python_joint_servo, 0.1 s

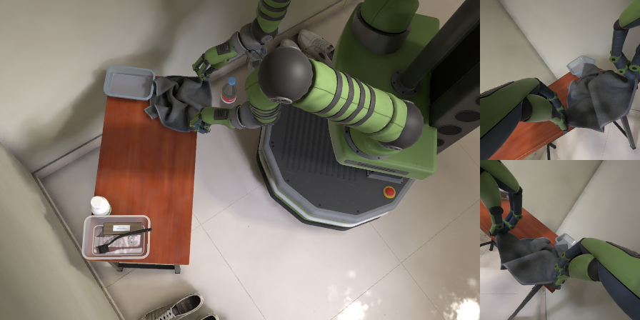R joints -37 58 -17 126 9 -44 -6, 547 25 590, 19 8 -98, 91 37 21, 0, tips 13 45 145, 24 51 143, 5 53 143. L joints -3 47 -6 141 15 -60 -17, 521 205 590, 21 2 -98, -97 -9 -21, 1, tips 15 -35 146, 22 -52 143, 6 -49 144. Torso joints 284. Camera 477 773 1915, -5 -35 -94, -98 -17 12
right.servo_j([-0.643, 1.016, -0.290, 2.208, 0.154, -0.769, -0.105])
right.gripper.move(0.000)
right.move_thumb(0.013, 0.045, 0.145)
right.move_index(0.024, 0.051, 0.143)
right.move_middle(0.005, 0.053, 0.143)
left.servo_j([-0.057, 0.821, -0.110, 2.456, 0.264, -1.039, -0.298])
left.gripper.move(0.001)
left.move_thumb(0.015, -0.035, 0.146)
left.move_index(0.022, -0.052, 0.143)
left.move_middle(0.006, -0.049, 0.144)
torso.move(0.284)

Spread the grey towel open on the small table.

right.servo_j([-0.637, 1.035, -0.286, 2.222, 0.148, -0.832, -0.098])
right.move_thumb(0.017, 0.060, 0.142)
right.move_index(0.021, 0.040, 0.139)
right.move_middle(0.005, 0.049, 0.141)
left.gripper.move(0.000)
left.move_thumb(0.016, -0.053, 0.144)
left.move_index(0.021, -0.043, 0.139)
left.move_middle(0.005, -0.042, 0.140)
